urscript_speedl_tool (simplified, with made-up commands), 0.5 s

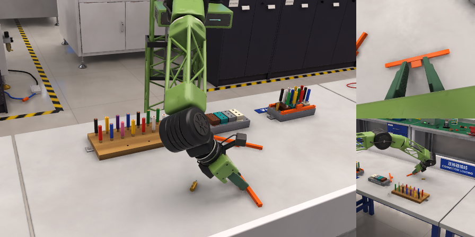R 200 565 748, 67 72 20, 29 0 -96, 35. Base. Camera 583, 3 46 89, 100 -6 0

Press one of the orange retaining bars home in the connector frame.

speedl(in_tool([-0.003, 0.000, 0.020, 0.00, 0.00, 0.00]), a=5)
rq_move(169)
set_base([0.000, 0.000, 0.000])
